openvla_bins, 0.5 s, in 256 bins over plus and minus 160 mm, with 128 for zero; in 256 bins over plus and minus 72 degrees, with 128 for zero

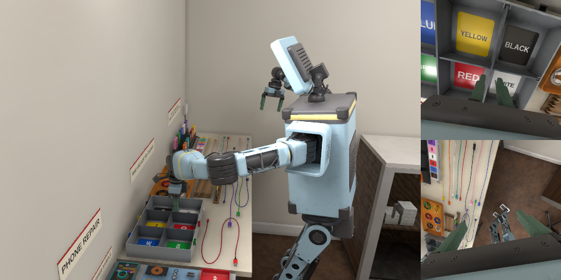R 351 -183 2008, -18 95 26, 90 5 43, 110. L -144 284 1467, -3 93 36, 11 -35 93, 24. Base. Camera 872, 3 -93 -35

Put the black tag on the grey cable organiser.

128 128 128 128 128 128 255 183 95 178 130 122 143 79 128 128 128
